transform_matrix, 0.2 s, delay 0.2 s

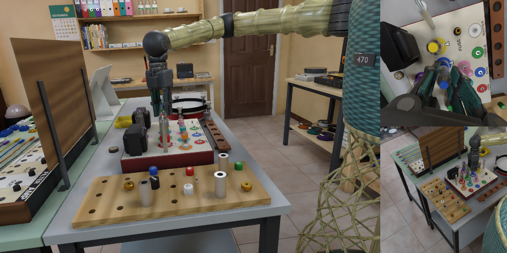R 691 -307 137, -1 -1 -100, -86 51 0, 26. Base. Camera 658 527 361, -7 -94 -33, -99 10 -6
matrix: -0.509 -0.860 -0.006 0.691 -0.860 0.509 -0.007 -0.307 0.009 0.002 -1.000 0.137; gripper: 0.026
base: 0.000 0.000 0.000

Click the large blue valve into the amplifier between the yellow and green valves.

matrix: -0.509 -0.861 -0.007 0.691 -0.861 0.509 -0.006 -0.307 0.009 0.003 -1.000 0.118; gripper: 0.018
